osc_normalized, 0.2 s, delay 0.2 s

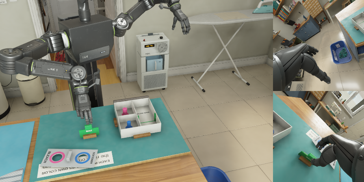R 529 -251 118, 0 0 -100, 93 -37 0, 38, tips 13 14 104, 20 64 105, 6 65 105, -8 34 55, -18 33 50. L 360 440 329, 0 0 -100, -100 0 0, 81, tips 13 10 103, 18 -89 104, 3 -90 105, -11 -90 102, -24 -88 86. Base. Camera 1364 -559 797, -70 48 -53, 58 82 -3

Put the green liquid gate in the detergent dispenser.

[0.000, 0.000, 0.000, 0.000, 0.000, 0.000, 0.05, 0.000, 0.000, 0.000, 0.000, 0.000, 0.000, 0.000, 0.000, 0.000, 0.000, 0.000, 0.000, 0.000, 0.000, 0.000, 0.000, 0.000, 0.000, 0.000, 0.000, 0.000, -1.00, 0.000, 0.000, 0.000, 0.000, 0.000, 0.000, 0.000, 0.000, 0.000, 0.000, 0.000, 0.000, 0.000, 0.000, 0.000, 0.000, 0.000, 0.000]
